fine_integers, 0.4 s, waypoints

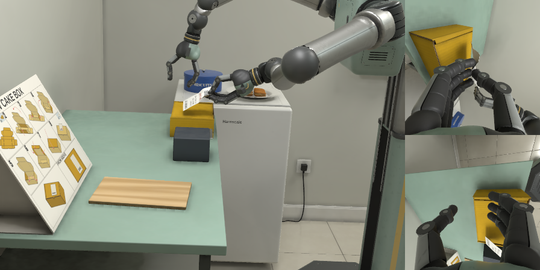R 695 -154 156, 24 0 -97, -97 0 -24, 59, tips 0 -39 145, 23 38 146, 0 38 146, -23 37 146. L 569 41 149, 88 -19 -44, 45 1 89, 0, tips 0 7 144, 23 -4 145, 0 -7 147, -23 -3 145. Base. Camera 588 1846 559, 1 -95 -30, -100 -2 4
69460,-15355,15555,-20866,20906,-2552,5865,0,-3876,14505,2303,3763,14624,0,3759,14641,-2303,3724,14638,56860,4108,14916,15775,14158,7720,0,0,697,14409,2303,-366,14464,0,-708,14650,-2303,-304,14546,0,0,0

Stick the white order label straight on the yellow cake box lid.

69497,-15418,15491,-20874,20904,-2559,5956,0,-3865,14503,2303,3716,14625,0,3725,14642,-2303,3684,14639,58764,-3724,14236,15840,14092,7659,0,0,-2,14110,2303,-266,14464,0,294,14260,-2303,-109,14552,8,-3,1
